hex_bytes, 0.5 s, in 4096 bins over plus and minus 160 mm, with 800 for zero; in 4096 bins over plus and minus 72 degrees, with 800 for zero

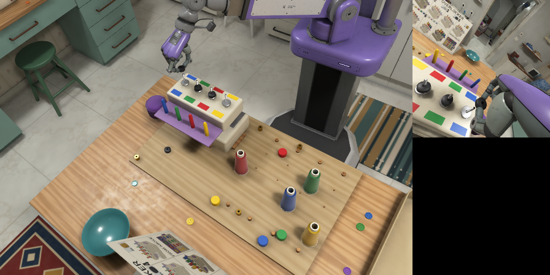R -174 770 833, 0 100 0, -70 0 -71, 3, tips 18 31 104, 18 65 104, 7 33 70, -8 29 64, -17 31 56. Base. Camera 1037, -9 81 58, 99 11 0

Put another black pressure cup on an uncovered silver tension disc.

7FC7F886F7FE8077FAFFF800800800800800800800800800800800800800800800800800800
